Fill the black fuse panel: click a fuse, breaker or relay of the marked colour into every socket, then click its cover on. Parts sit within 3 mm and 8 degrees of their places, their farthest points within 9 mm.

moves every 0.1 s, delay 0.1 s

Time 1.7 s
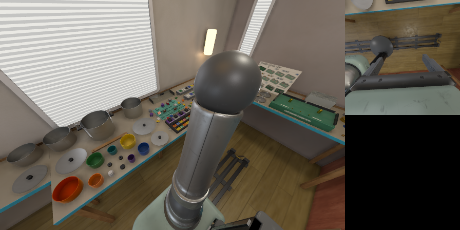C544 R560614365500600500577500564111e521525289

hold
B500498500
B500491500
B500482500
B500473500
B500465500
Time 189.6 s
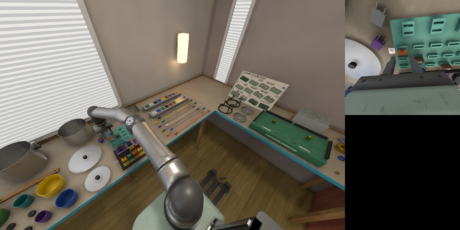C544 R380685379511599487577500564040e453611345

R500508500
hold
R500500500
R500500500500500500461
hold
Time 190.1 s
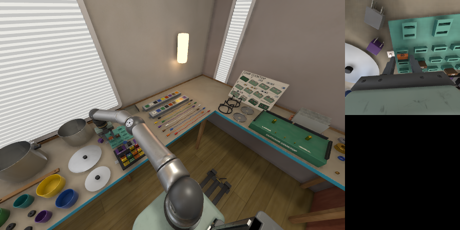C544 R380688379511599488577500564031e453613345

hold
hold
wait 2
R500495500
R501489499501500500500
R504480495504500503500e522475513
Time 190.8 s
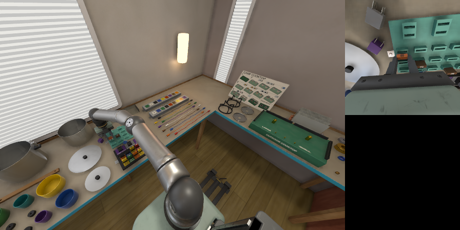C544 R380686379510599489577499564028e453611345

R509474491507500506500e537462520
R514471486509500508500e543456518
R516477482511500510500
R520481479513500511500
R522483476514500512500
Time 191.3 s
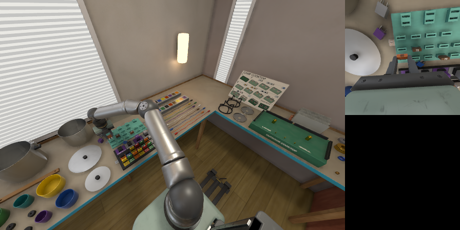C544 R388673371494599509577499564028e476586353

R526489471515500513500e537450491
R532495466517500514500e532449483
R535499463518500515500e522453478
R534504463517500514500e513469483
R533508465516500514500e508491495
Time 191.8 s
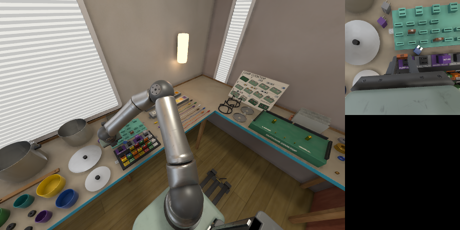C544 R405670353469586540577499563028e491561344

R528513469514499513500e502512509
R521519475512499511500
R512519484508500508500
R503513493
R500508499
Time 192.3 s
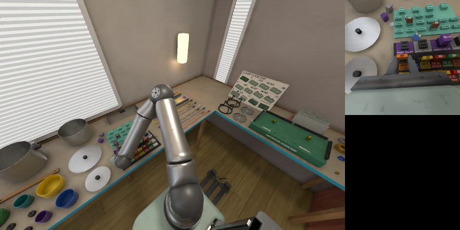C544 R415679341455571554577500564028e488572351

hold
hold
hold
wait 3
R501502500
R501504500
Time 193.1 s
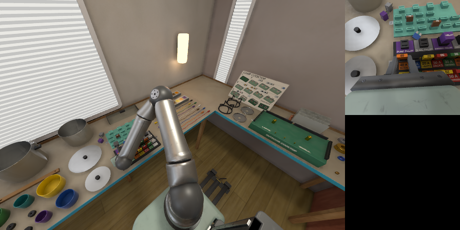C544 R414679342455571554577500564028e488573351

R501505500
R500504500
R500504500
R500505500
R500504500
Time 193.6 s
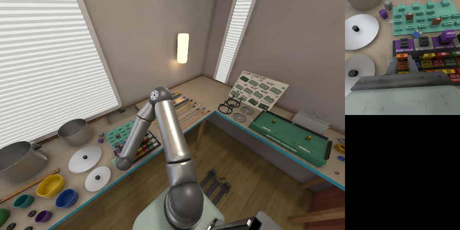C544 R415682342455571554577500564028e487575352

hold
hold
R500503500
R500506500
R500508500499500499500
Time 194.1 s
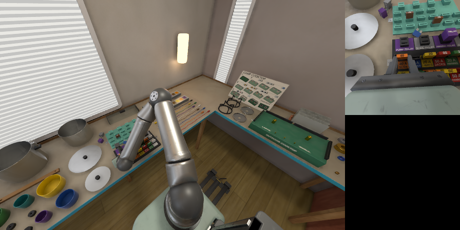C544 R415684342455570555577500564028e487577353

R500508501499500499500
R500508501
R500508501
hold
hold
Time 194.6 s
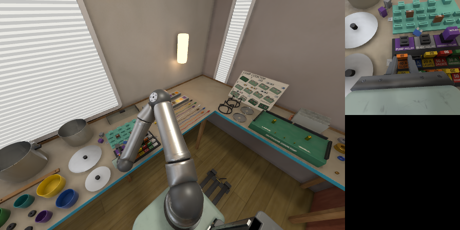C544 R414684342454570555577500564028e486578353

R500505501
R500501501498500499510
R500501501499500499507
hold
hold
R501499500
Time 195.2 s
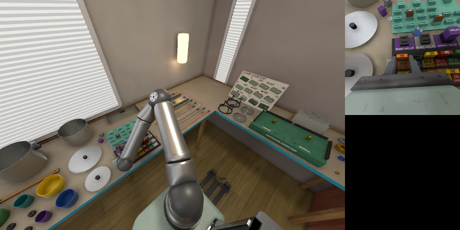C544 R415685342455571554577500564035e486578353

hold
hold
hold
R500492500
R499482501499500499500
R498472509496500497500
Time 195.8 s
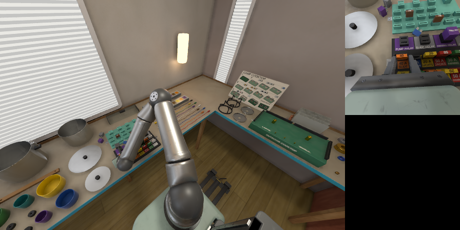C544 R415682342455571554577500564035e488573351

R496469520493500494466
R493479535489500490500
R489492548486500488500
R487505553484500488500e496499498
R488516550484500487500e492525516
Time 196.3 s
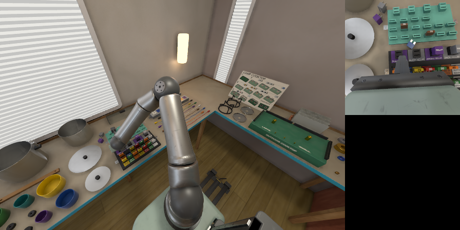C544 R411672360469586539577499564000e494559344

R491524537485500488500
R496527521488500491500
R499519508494500495500
R500508502
R501501500500500499500
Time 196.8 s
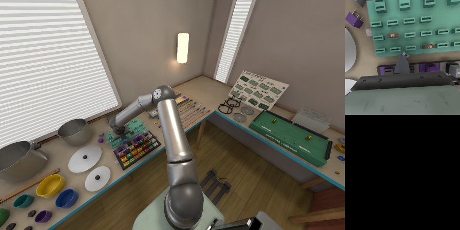C544 R408683374483597520577500564000e491574352

hold
hold
hold
hold
R503510495
R506519492
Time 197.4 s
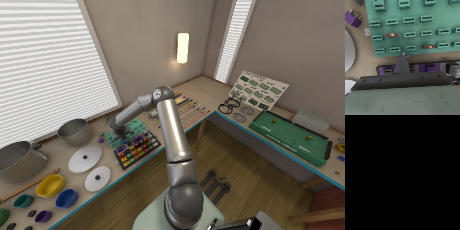C544 R408683374484597520577500563000e490574352

R504519494
R502515498
R500509500
hold
R502502502e504503503
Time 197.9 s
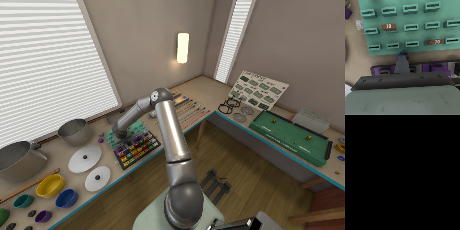C544 R409691372484597520577500564000e488576353

R504502504
R506502506500500500500
R506502506
R504502504
R503501503
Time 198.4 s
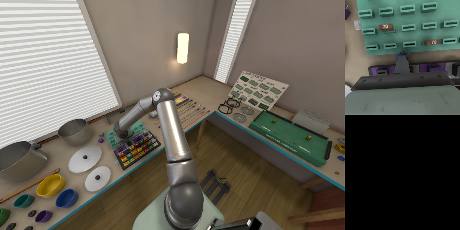C544 R411691373483596520577500564000e491577354

R501497502
R500492502
R496482504
R494477507
R496485505
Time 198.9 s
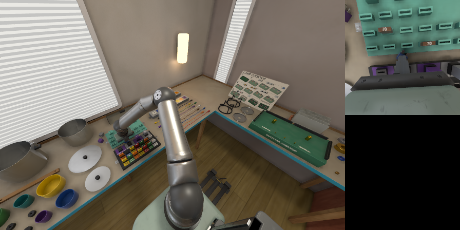C544 R411685375483597520577500564000e492574352

R499495502
hold
hold
hold
R502501501497509502536e504503502
R504502502494520505500
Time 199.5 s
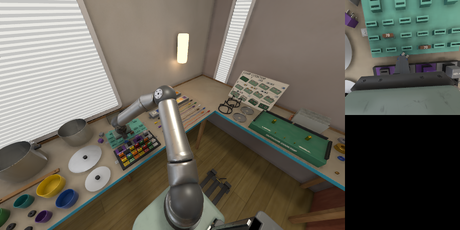C544 R410683376483597520578501562001e493574353

R504505502491530507500
R503508501489535507500e502504503
R502509501490531506500e502506504
R502507501493522504500e501504502
R501503500496512502500e499501500
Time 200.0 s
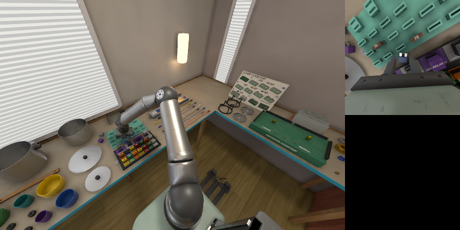C544 R412686376481597513598517511037e494575354

R500501500
hold
hold
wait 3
R499506499501500499500
R498512499
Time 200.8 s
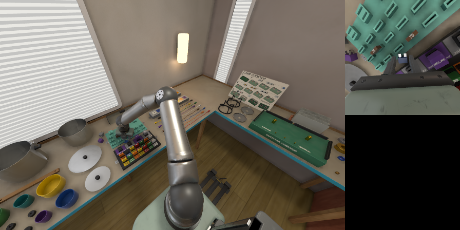C544 R412687377481597512598518504037e493575354

R497512500
R499509501
hold
hold
R500500500500501500464
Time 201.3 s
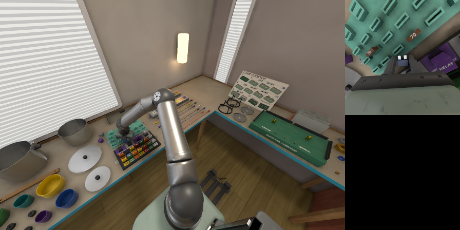C544 R411692376482598513598518504037e491578354

Re501502501
hold
hold
hold
hold
R501495500
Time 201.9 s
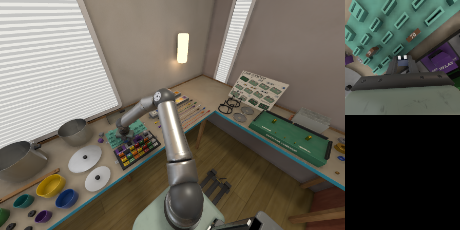C544 R411691376482598513598518503028e491578354

R501488499
R499476497499499499500
R494467492498498497500e504488495
R483471477496497495500
R472482462494495493500
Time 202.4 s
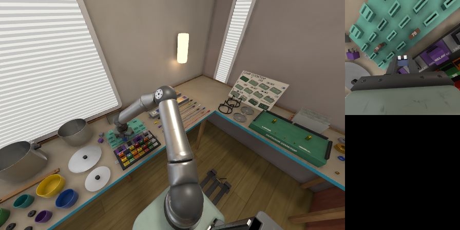C544 R409680374485598511599515505028e491573352

R465492454493494493500e466508494
R465501453493495493500e463515495
R468514458492495493500e461523496
R473525464493495494500e463529497
R484532478495496496500e473530500
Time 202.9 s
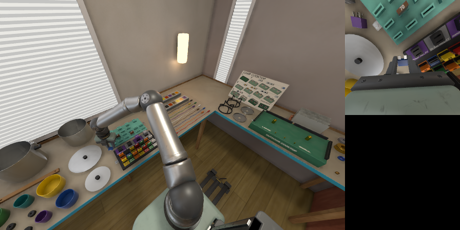C544 R391681350498600496599503514028e471582349

R493532491497497498500e484526502
R498523498498499499500
R499513499
R500505500
R500501501500500500512
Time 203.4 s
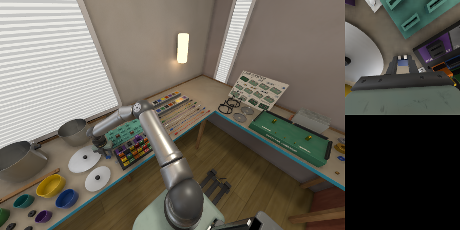C544 R388693345502600491599500517028e466590350

hold
R500500500
hold
hold
hold
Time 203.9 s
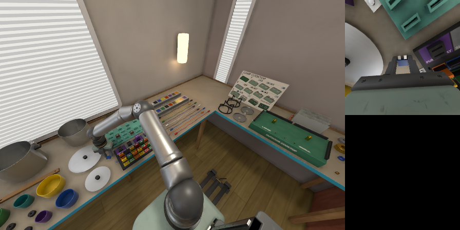C544 R388693345502600491599500517040e466591350

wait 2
R500497500
R500494500502500500500
R500492500509500502500
R500491499518500504500
R500491499525500504500e484461471
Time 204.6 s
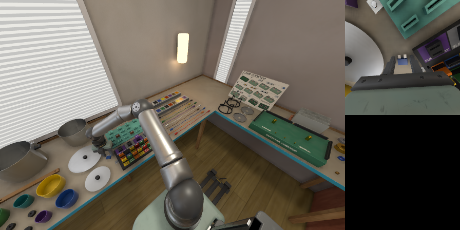C544 R388691345500600501599500517040e464582345

R500493499529500504500e477464463
R500494499531500505500e471471458
R501494499531500505500e469481458
R500496498529500505500e469494463
R500497497527500505500e470504469
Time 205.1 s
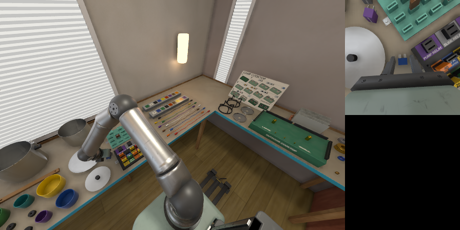C544 R388687345491584554599499517040e449569324

R500498497522500505500
R499499497515500503500
R500500499507501501500
R500500500
R500500500501500500500
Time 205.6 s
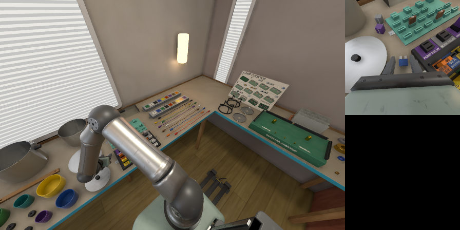C544 R388687344487564575599500517040e441573317

R500500500
hold
hold
hold
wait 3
R500507500499500500500
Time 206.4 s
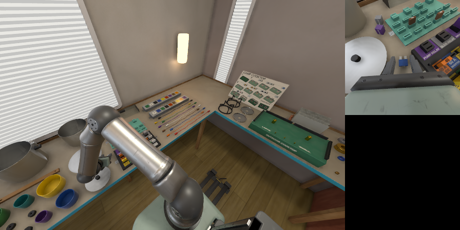C544 R388687344487564576599500517040e441573317

R500513501
R500512501
R500509500
R500505500
hold
